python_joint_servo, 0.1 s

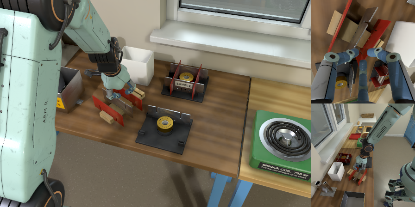R joints -28 21 118 -11 15 34, 429 242 930, 28 16 -95, 96 4 29, 22, tips 0 -19 147, 16 9 146, -16 9 146. Torso joints 277. Base. Camera -11 -336 1624, 50 47 -73, 67 -74 -2
arm.servo_j([-0.495, 0.372, 2.062, -0.196, 0.262, 0.592])
arm.gripper.move(0.022)
arm.move_thumb(0.000, -0.019, 0.147)
arm.move_index(0.016, 0.009, 0.146)
arm.move_middle(-0.016, 0.009, 0.146)
torso.move(0.277)
base.move(0.000, 0.000, 0.000)

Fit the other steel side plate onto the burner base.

arm.servo_j([-0.537, 0.381, 2.060, -0.250, 0.254, 0.722])
arm.move_index(0.017, 0.009, 0.146)
